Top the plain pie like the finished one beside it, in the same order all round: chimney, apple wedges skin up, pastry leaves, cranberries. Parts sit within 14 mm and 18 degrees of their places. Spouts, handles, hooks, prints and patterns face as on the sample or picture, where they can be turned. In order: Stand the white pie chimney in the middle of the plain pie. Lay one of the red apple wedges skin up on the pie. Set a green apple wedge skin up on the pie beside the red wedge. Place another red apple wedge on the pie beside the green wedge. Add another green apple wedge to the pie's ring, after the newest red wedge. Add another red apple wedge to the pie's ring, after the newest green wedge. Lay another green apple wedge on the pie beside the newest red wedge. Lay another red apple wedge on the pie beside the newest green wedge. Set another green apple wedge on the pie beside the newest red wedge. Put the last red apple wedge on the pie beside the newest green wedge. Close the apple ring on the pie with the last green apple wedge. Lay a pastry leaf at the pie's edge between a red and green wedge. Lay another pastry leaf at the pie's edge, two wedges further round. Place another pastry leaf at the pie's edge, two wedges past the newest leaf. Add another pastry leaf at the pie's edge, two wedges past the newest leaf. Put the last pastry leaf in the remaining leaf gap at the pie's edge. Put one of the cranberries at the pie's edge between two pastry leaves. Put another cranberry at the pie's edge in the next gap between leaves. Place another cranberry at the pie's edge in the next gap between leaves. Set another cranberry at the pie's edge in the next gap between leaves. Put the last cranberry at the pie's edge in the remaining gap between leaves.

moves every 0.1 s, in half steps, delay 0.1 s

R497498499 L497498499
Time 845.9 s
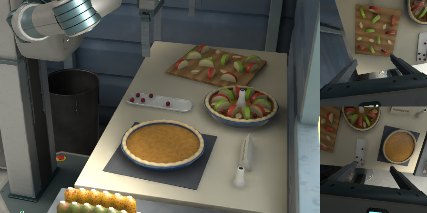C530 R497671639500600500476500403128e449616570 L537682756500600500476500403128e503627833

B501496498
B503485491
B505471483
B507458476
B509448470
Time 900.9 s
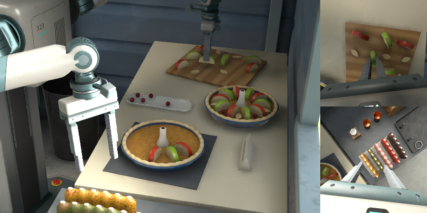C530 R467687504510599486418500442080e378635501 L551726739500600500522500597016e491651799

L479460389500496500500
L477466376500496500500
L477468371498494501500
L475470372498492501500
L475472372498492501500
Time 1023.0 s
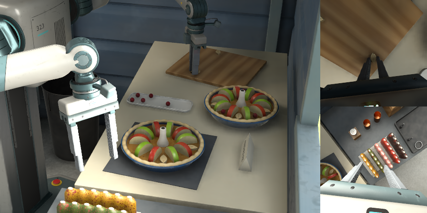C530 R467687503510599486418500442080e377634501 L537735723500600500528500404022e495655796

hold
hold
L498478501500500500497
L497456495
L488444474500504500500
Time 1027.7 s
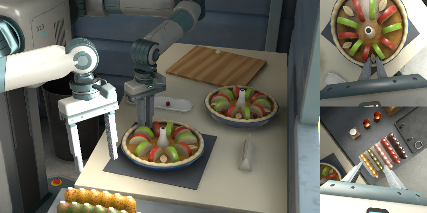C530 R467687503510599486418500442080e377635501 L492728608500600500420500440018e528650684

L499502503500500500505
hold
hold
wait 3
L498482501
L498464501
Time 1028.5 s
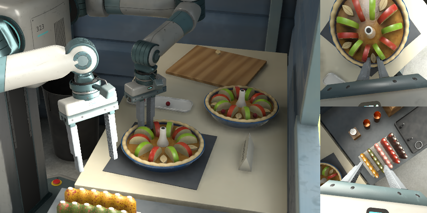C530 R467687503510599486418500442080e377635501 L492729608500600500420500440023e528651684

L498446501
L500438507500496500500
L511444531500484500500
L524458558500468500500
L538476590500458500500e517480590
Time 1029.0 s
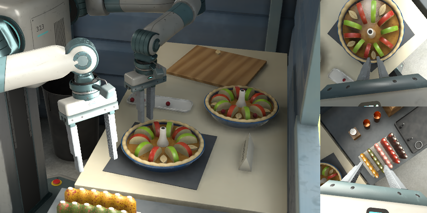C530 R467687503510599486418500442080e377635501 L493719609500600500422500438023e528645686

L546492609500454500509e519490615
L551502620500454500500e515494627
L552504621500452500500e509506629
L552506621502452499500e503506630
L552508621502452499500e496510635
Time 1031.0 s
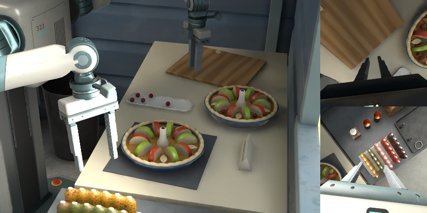C530 R467687503510599486418500442080e377635501 L538723709500600500549500413032e503651787

L552506621502452499500
L552506621502454499500
L551508620502454499500
L553506619502454499500
L553506619502452499500
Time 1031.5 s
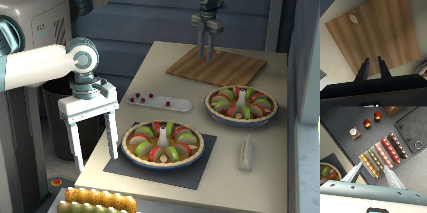C530 R467687503510599486418500442080e377635501 L550725736499600500576500435032e492654798

L552506617502452499500
L548508615502452499500
L543506601501454497500
L536506587501454497500
L526506564502454499500
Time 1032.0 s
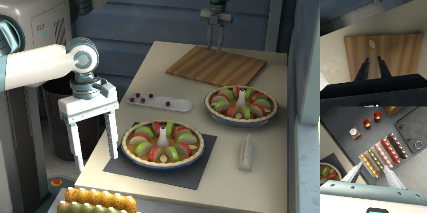C530 R467687504510599486418500442080e377635501 L561726761499600500594501467032e487656802

L517506544502456499500
L510504522502468499500
hold
hold
hold
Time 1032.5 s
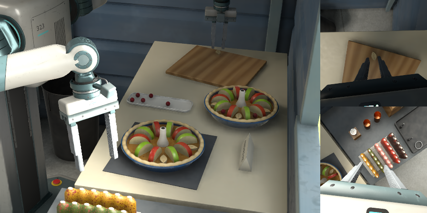C530 R467687504510599486418500442080e377635501 L565728770499600500600501494032e486656802

hold
hold
hold
L496498498
hold
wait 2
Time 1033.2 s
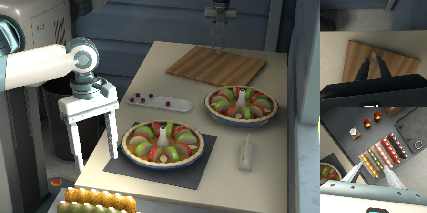C530 R467687504510599486418500442080e377635501 L565728770500600500600500494032e486656802

Re504502499 L500510500e507494496
L502524499500498500500
L502530499
L500526500500498500497
L499518498500500500496
L497510499
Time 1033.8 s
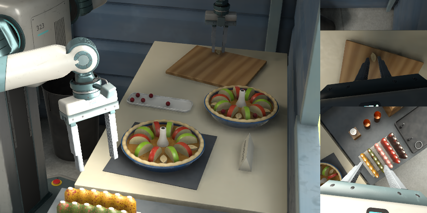C530 R467687504510599486418500442080e378635501 L565733770499600500600501495029e487656802

L497504499499500498497
hold
L498498501500500500497
hold
L497498499500500500497
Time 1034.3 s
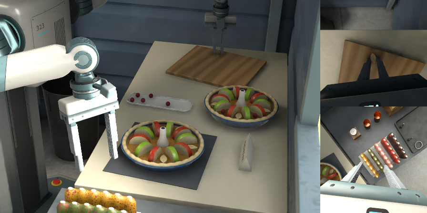C530 R467687504510599486418500442080e378635501 L565734770500600500600500495022e487656802

hold
hold
L497476499502500499497
L497456495
L488446472
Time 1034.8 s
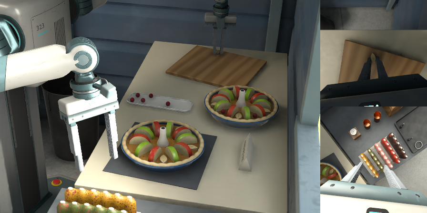C530 R467687504510599486418500442080e378635501 L565734770500600500600500495019e487656802

L474452443500502500500
L459466410500506500500
L450476389498508501500
L443486379498510501500
L443490375498512501500e529490476
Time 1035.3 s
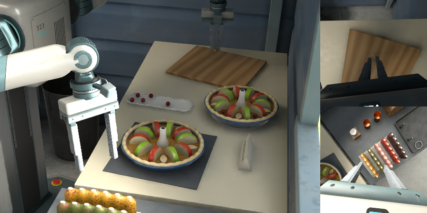C530 R467687504510599486418500442080e378635501 L560725756501600501600500492018e487655802

L443490375498514501500e536488471
L443490375498518501500e543486464
L443492375499520503500e550486457
L443492375500522500500
L443492375500522500500
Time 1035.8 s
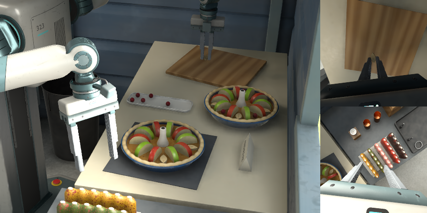C530 R467687503510599486418500442080e378635501 L548723729500600501598500481018e495653796

L443492375498524501500
L443492375498526501500
L444492376498528501500e567484417
L444492376498528501500e567480410
L444492376498528501500
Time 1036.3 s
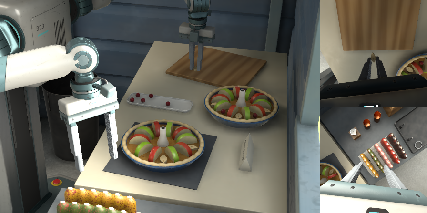C530 R467687503510599486418500442080e378635501 L537722705500600501594500465018e508650782

L443492375498530501500
L444492376498530501500
L444492376498530501500e557486380
L442494377498530501500e551484375
L442492377498530501500
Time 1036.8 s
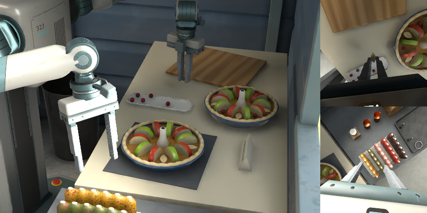C530 R467687503510599486418500442080e377635501 L524720674500600501583500444018e522647759

L442492377498530501500
L444492376498530501500
L444494376500530500500e525490361
L444492376500530500500
L444492376497528499500
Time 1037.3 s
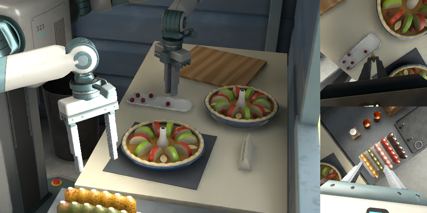C530 R467687503510599486418500442080e377635501 L512719647500600501568501426018e530644729

L444492376497526499500
L445494378497526499500
L445494378498524501500e484498364
L445496378498524501500
L444498376498522501500
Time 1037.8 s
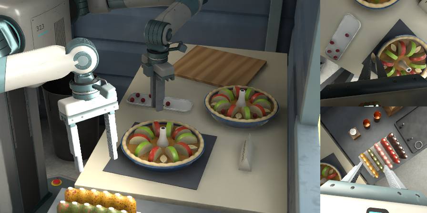C530 R467687503510599486418500442080e377635501 L501718620500600501551501414018e530643698

L445498378497520499500
L444500381499516498500
L447500384499514498500
L451502398497512499500
L459504414497510499500
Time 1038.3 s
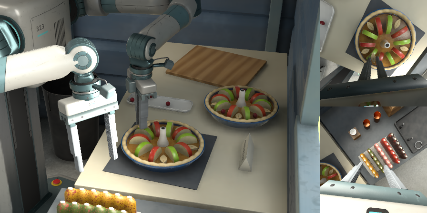C530 R467687503510599486418500442080e377635501 L489718593500600502539502408018e522643670

L472508440497508499500
L482512462
L492510481
L496506493
hold
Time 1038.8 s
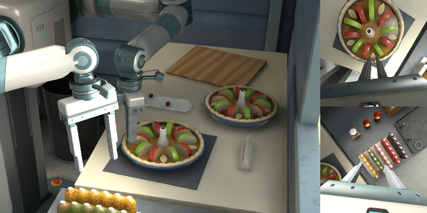C530 R467687503510599486418500442080e378635501 L483720579500600501533501406018e515646657

hold
hold
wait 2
L501498504
L502498506
hold
